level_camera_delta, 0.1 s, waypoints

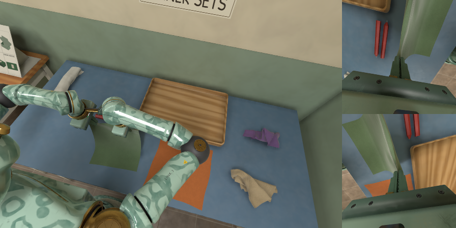R -147 683 345, 5 98 19, 23 -20 95, 2. L -307 687 375, 6 98 19, -22 20 -95, 2. Base. Camera 874, 4 85 53, 100 -5 0

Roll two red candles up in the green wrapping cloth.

R487469484506500499499 L487470482506500499502 B500501500
